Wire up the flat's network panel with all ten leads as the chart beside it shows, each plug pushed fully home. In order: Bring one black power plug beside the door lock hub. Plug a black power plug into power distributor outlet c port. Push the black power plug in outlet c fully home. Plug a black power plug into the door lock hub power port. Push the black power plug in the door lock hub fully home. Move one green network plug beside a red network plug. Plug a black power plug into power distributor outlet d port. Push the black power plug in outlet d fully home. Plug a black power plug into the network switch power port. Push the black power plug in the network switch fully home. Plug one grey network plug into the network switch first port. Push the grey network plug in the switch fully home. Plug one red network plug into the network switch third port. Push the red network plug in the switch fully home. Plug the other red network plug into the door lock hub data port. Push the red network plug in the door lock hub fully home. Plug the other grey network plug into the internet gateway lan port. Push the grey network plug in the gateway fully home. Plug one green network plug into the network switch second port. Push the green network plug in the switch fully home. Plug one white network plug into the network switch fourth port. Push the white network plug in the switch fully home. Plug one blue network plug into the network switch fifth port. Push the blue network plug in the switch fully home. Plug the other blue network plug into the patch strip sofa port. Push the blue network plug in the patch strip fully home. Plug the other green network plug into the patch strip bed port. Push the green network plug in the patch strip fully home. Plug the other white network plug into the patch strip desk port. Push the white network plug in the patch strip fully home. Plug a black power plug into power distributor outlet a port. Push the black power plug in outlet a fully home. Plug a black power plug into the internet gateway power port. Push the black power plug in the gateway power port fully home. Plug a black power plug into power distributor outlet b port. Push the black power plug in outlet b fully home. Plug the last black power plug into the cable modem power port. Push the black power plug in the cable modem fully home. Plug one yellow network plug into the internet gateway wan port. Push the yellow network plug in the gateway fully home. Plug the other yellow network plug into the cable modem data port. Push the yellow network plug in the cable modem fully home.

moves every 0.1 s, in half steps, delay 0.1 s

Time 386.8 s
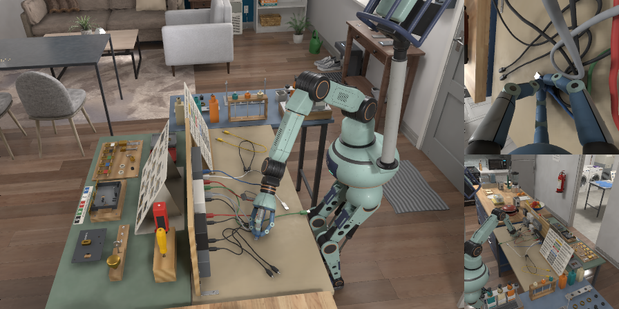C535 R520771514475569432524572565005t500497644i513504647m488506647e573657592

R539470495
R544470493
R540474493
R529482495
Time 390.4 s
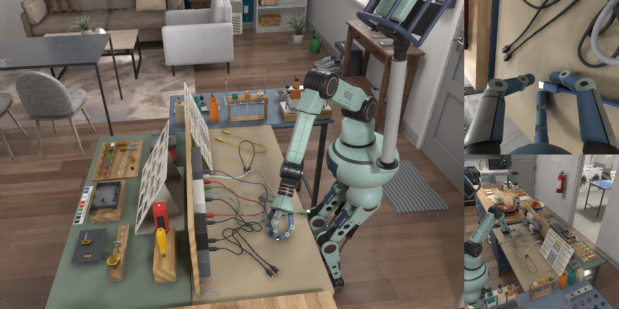C535 R536772511475569432524572565030t500478646i522511646m479511646e579653588

Rt500500501i497501500
Ri498501500
hold
hold
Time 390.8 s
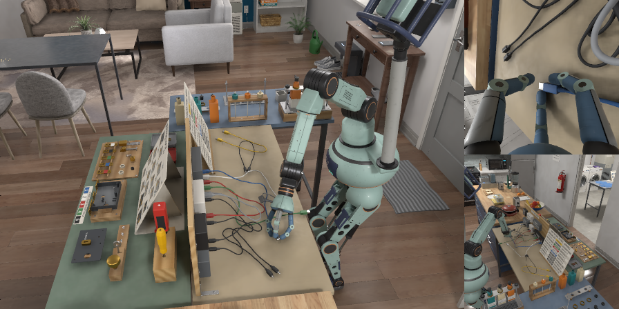C535 R536772511475569432524572565028t500478647i519511646m480511646e579653588

hold
R498502502500490500500m500502501
R497502506500478500500
R497502508500470500500
R497502508498464500500i501501501m500503501
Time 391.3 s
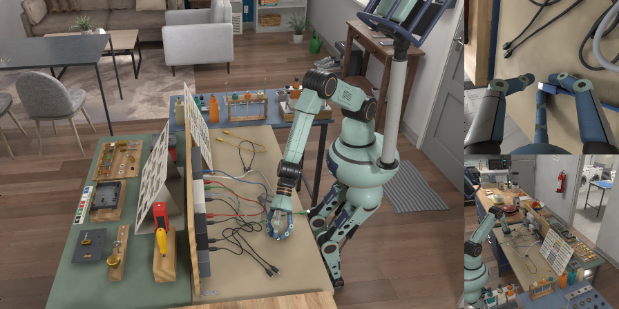C535 R536772512480569430519572567027t500478647i518511646m481510647e578654589

R496502510498462500500
R496502510500464500500m499504501
R496502510500464500500i501501501
R496504510500462500500
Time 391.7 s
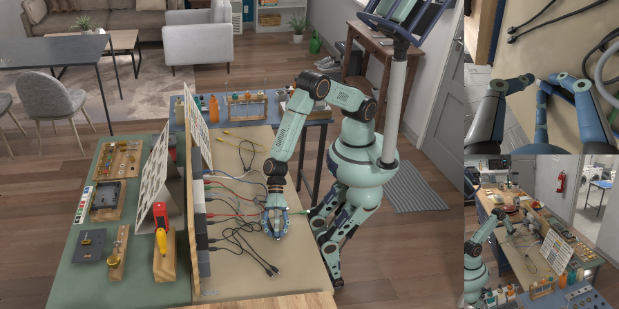C535 R536772513499568427500573568027t500478647i518510647m481510647e573657592

R497504508500468500500m499504500
R497504506500474500500i501502500m498505500
R497504504500484500500
Ri501503500m498506501
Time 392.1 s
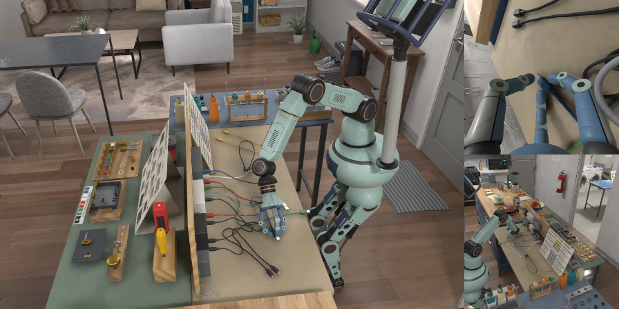C535 R536772515516568429484573566027t500478647i519509647m481510646e568662594

R500502500i501504501
Rm498507502
Ri501504501
R500504500500498500500m497507502
R498504500500496500500t500506500i496500501m502502502
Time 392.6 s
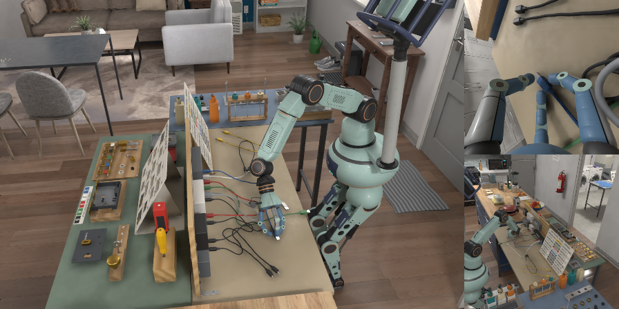C535 R536772515518568429482573566027t500478647i519510646m481510646e568662594

Ri496499500m503500501
R500504498t500506500i496498500m504499501
Rt500506500i495498500m505499500
Rt500506500i496498500m505499500
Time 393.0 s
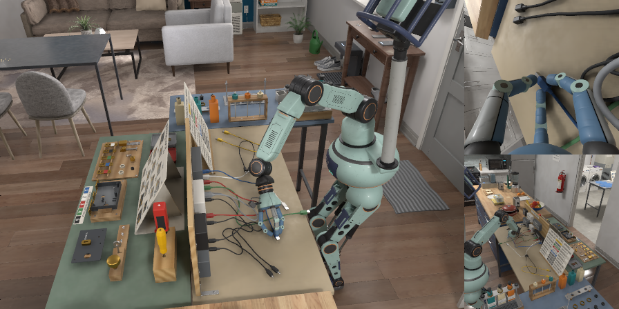C535 R535772515520568430481573566018t500485647i515508646m484508646e567663594

Rt500506500i496498500m505499500
Rt500506500i500501500m500501500
Rt500506500
Rt500503499i497500499m502500499
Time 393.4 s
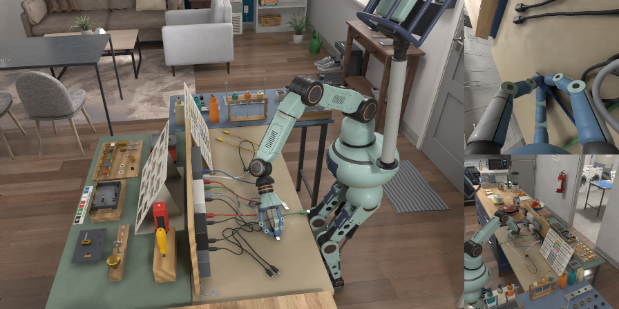C535 R536772515520568430481573566011t500491647i514507647m485507647e568663594

Rt500506496i490496496m510496496
Ri490495496
Rt500506496i490495495m511495495
Rt500506497i489495495m511495495
Rt500507497i488494494m512495494
Ri487494493m513494493
Rt500508496i486493492m514494493
R500498500t500508495i485493491m515493492
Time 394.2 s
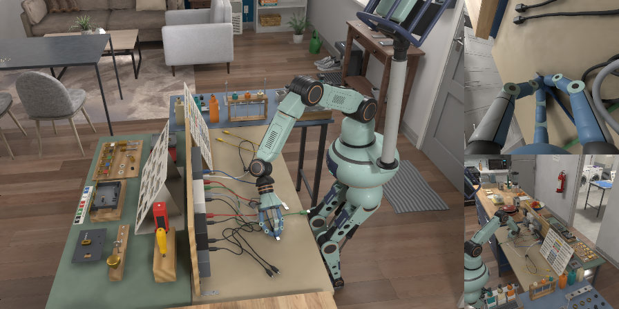C535 R536772515519568429481573565007t500495646i513506647m487506646e568663594

R500496500t500509495i484492491m516492492
R500490500t500510494i483492490m517492490
R500484500t500509495m517492491
R500476500i483492491
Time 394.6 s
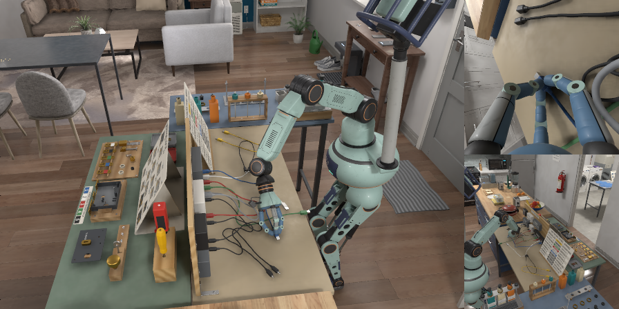C535 R536771515519568430481573566005t500496645i512506647m487506647e568662594

R500470500
R502468498
R506462499498500502500
R510442504500510502500
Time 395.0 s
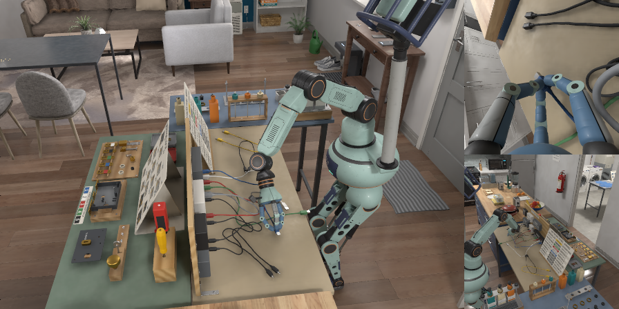C535 R536763515519568429481574565005t500497644i512506647m487506647e571656596

R507420507502522500500
R501404516502540498500
R493400527503554496500
R482410531501558496500
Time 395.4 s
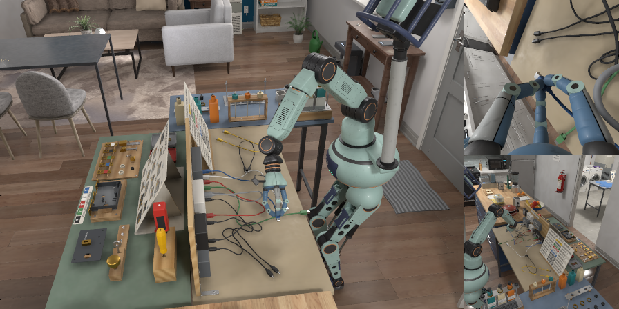C535 R536746518502569427497573569005t500497644i512506647m487506647e579643601

R472424534501560496500
R462436534499560494500
R456446533499558496500
R461464526502544500500
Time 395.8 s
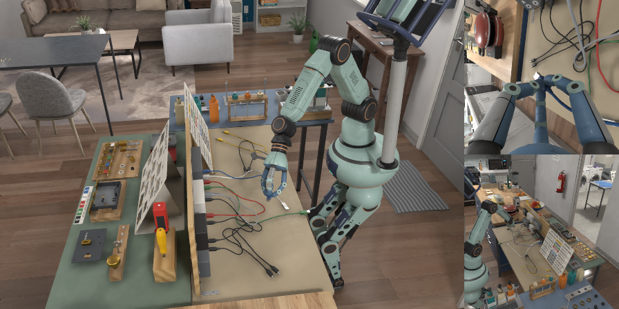C535 R528730525473569433530573562005t500497644i512506647m487506647e593629610

R469478517507530505500
R471484513509524510500
R471482513508522512500
R475486514509520508500
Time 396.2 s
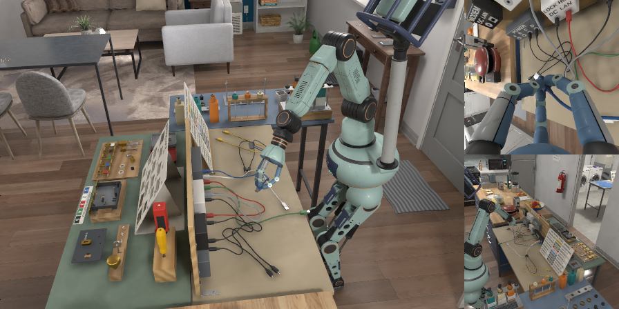C535 R521725530455570444541572557005t500497644i512506647m487506647e597626612

R482492511507516505500
R481492507503514505500
R481490505503514507500
R483492507503512507500
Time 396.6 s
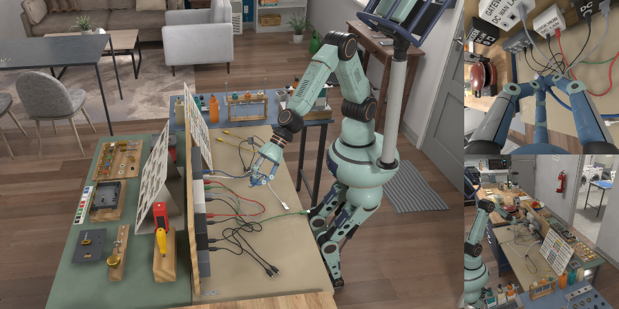C535 R515722533445570454545571554005t500497644i512506647m487506647e598626611

R483494507503512505500
R483494507503512505500
R483494507505512505500
R478494508503516505500
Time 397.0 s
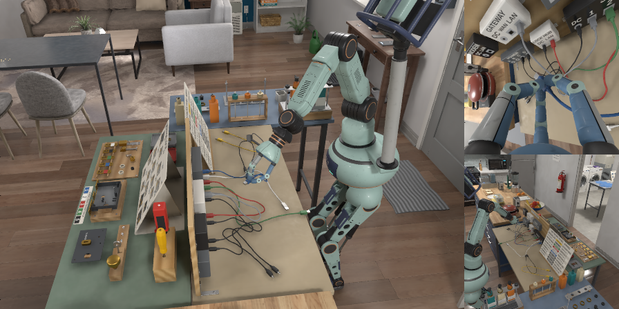C535 R512721534439569460547571552005t500497644i512506647m487506647e598626610

R459492515496534501500
R435492521490550498500
R421496523486556498500
R415502522484556499500
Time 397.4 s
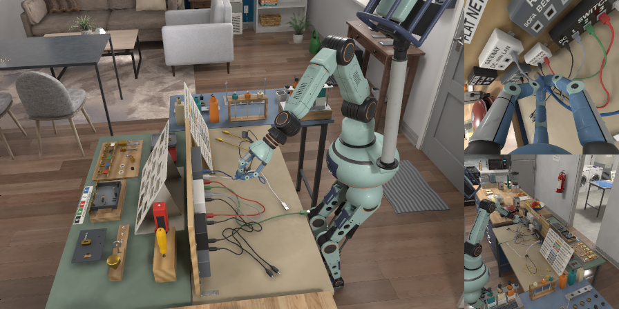C535 R501719539430568476559573534005t500497644i512506647m487506647e596628607

R424508517487546502500
R435514511489534502500
R448516505494520501500
R461516501498510502500
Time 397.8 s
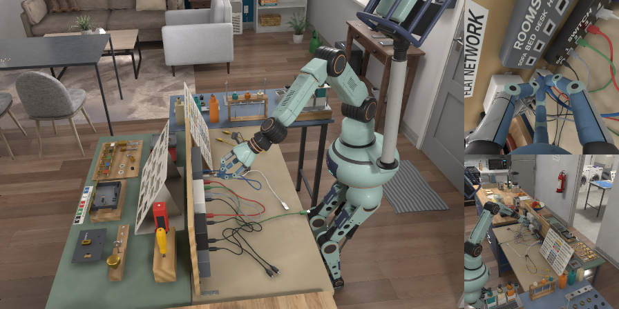C535 R485722542425566492566575508005t500497644i512506647m487506647e587637600

R473512502
R482508501
R490504500500500502500
R498502500
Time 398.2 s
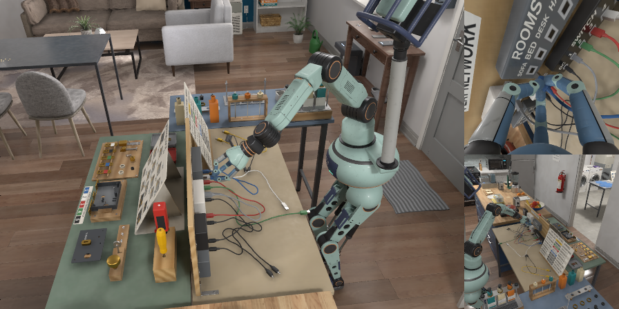C535 R479724543425566494565575506005t500497644i512506647m487506647e583641598

hold
hold
hold
hold
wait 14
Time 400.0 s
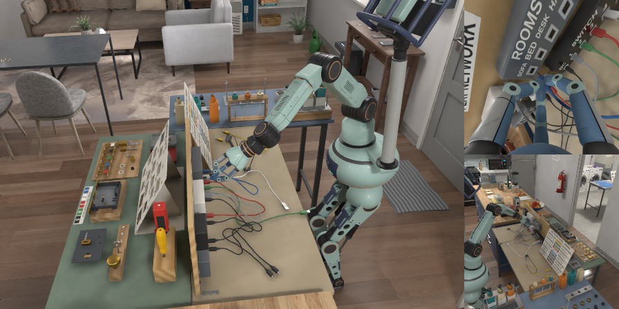C535 R479724543424565494565576506005t500497644i512506647m487506647e583642598

R494500497502500500500
R489500496504500503500
R489500496
R490498498
R490500500
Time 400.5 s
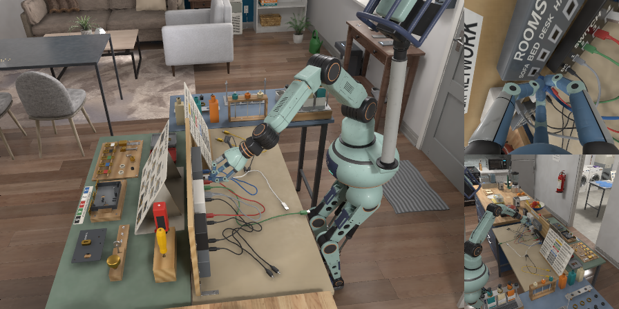C535 R478724542424565495564576507005t500497644i512506647m487506647e582643597

R492500501
R492500499
R494500499
Rt500507496m516493491
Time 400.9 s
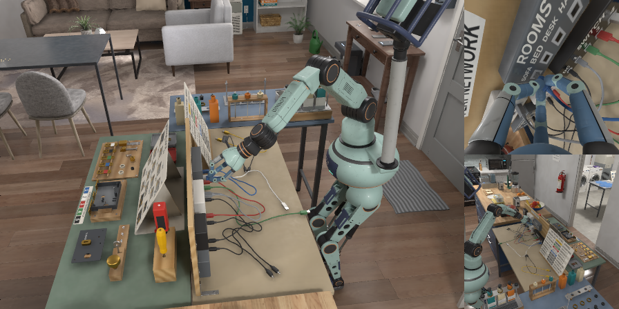C535 R476724542424565495564576507005t500497644i512506647m487506647e581644597

hold
hold
R494500499t500509495i481490488m519491489
R490502498
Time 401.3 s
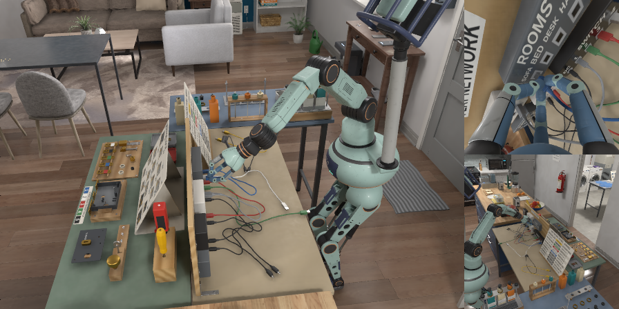C535 R476724542424564495564576507005t500497644i512506647m487506647e581644597

R490502500
R488502500i480490488m519490488
R488502498
R490504500
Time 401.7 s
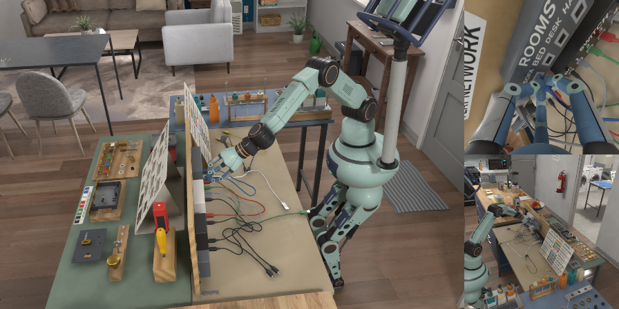C535 R474724542424565495564576507004t500498644i512506647m487506647e580645597

R490504500
R488504500
hold
R492504501t500504497i485492491m515493492
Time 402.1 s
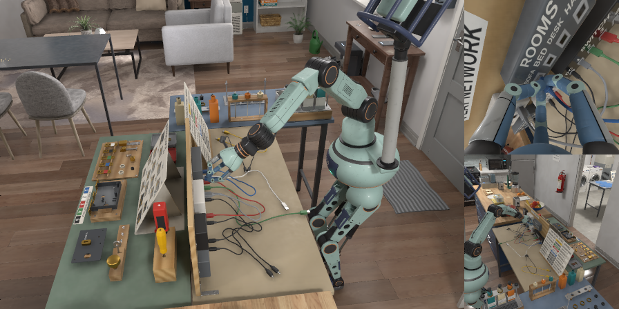C535 R474724542424564495564576507003t500500643i512506647m487506646e580646596

R500504502t500501500i495497498m505498498
R506502503t500498500i501501500m499501500
R504500503t500497500i502502500m497502500
R506498501t500495500i504503500m496503500
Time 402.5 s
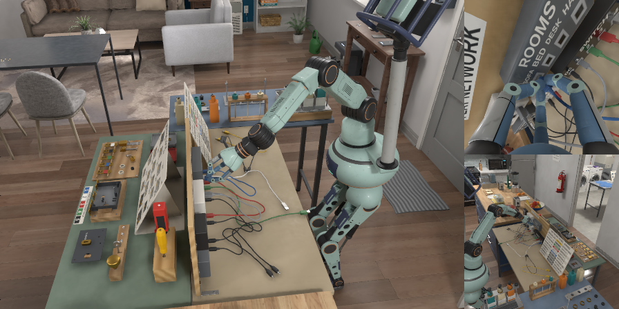C535 R474724542424564495564576507007t500497644i514506647m485506647e580645597

R526496502t500488502i504504500m496504500
R542492503t500488503i501502500m498503500
R532494503i499500500m502500500
Rm503499500
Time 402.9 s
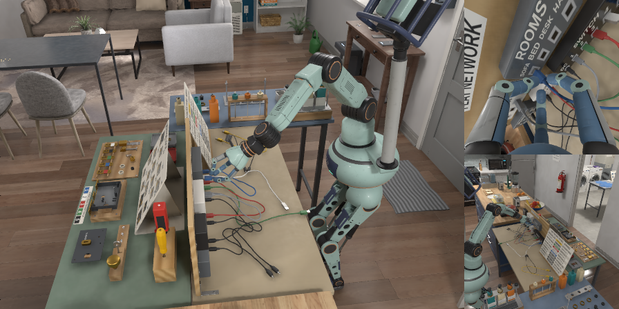C535 R480723542424564495564577507020t500486646i517509647m482510647e583642598

Rm503499500
Rt500499500i499500499
hold
Rt500505500i495498500m505497500
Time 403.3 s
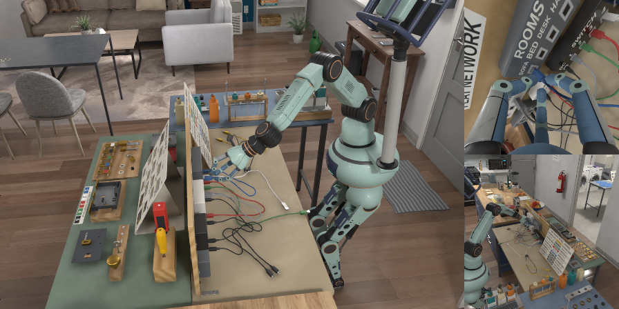C535 R481723543424564495564576507018t500483646i515508646m485509647e584641598

R496500499t500504500i496498500
R492502501500500502500t500505500i496498500m505497500
R494504501t500505500i495497500m505497500
R496504499m505497500
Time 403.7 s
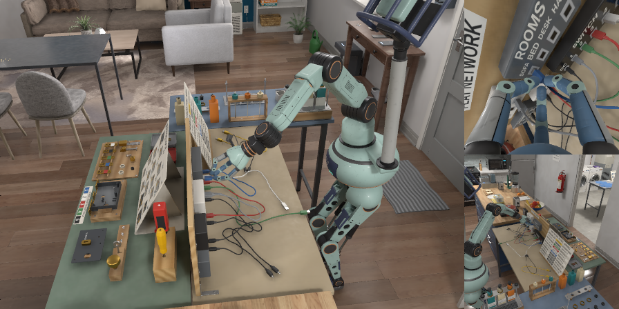C535 R479723543423564495564577507008t500488646i511506647m490506647e584641598

R496506499t500505500i495497500m505497500
R496506499t500505500i495497499m505497499
R494502499t500504498i494496496m507496496
R490498498t500507497i491495495m510494495
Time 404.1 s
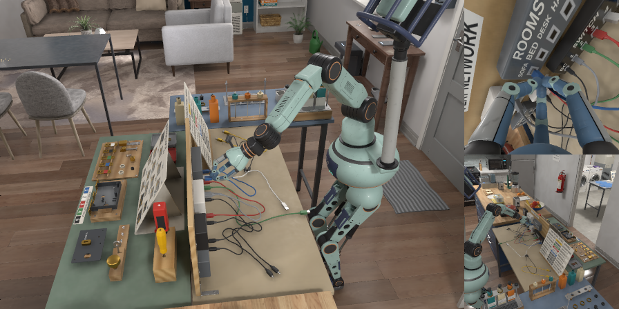C535 R479724542423564495563577507000t500493647i508504647m493504648e583642597

R486496500t500507496i490494494m511493494
R482494499t500507497i488493494m511492494
R480496499t500507496i487492493m513491492
R478496500
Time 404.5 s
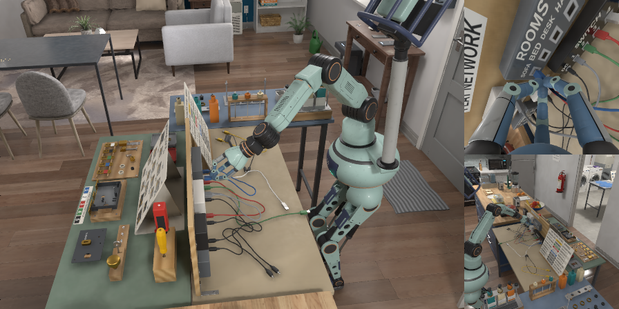C535 R478723542423564495564577507000t500495646i508506648m493506648e582643597

R480498499t500504498i490493495m510492494
R482498499i490492494
R482500499
R482500499i490491494
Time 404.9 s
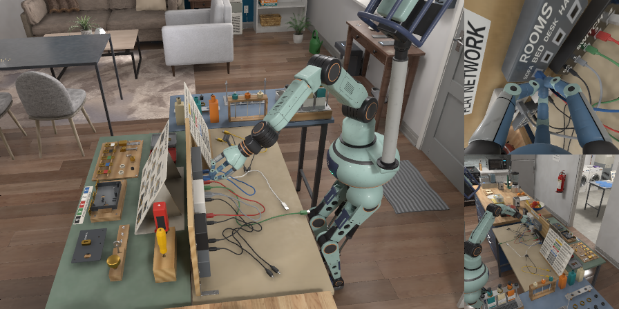C535 R477722542424565495564576507001t500496646i508508648m493508649e582643597

hold
hold
R494500501
R504500503500500502500
R508500503t500499499i495494495m506493495
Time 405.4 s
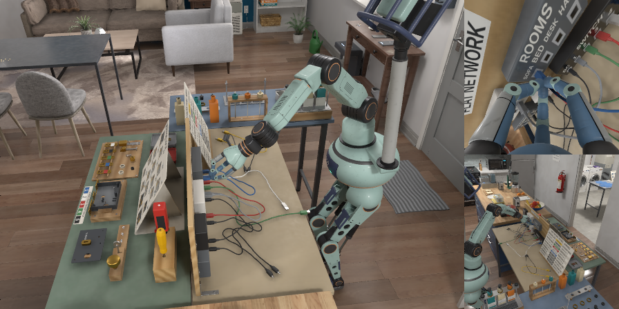C535 R477722542424564495564576507000t500496646i507507648m493507649e582643597

R510498502t500492500i503500497m498499497
R510496502t500488500i509504499m492504498
R510494502t500489501
R512490500m493504501
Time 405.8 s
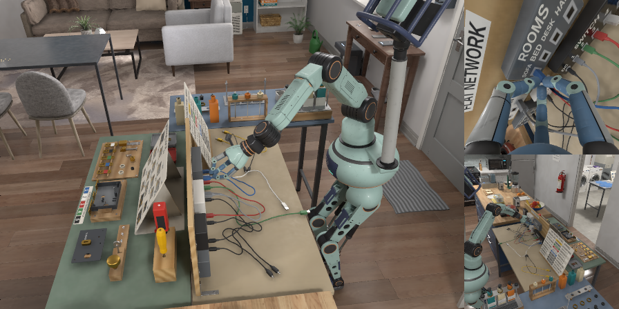C535 R479722543423564495564577507010t500486646i511506646m489506646e583641598

R516486501500498500500
R526480502502492500500
R538478504506482501500t500497500i503502500m497502500
R552476505512466502500
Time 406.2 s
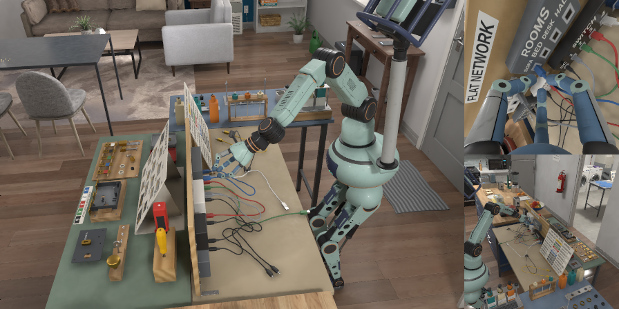C535 R484718543423564492563577511020t500482647i516509647m485509647e586638600

R562480505518452503500t500497500m497501500
R564488507520444503500
R560496506518444503500
R542502505508460499500
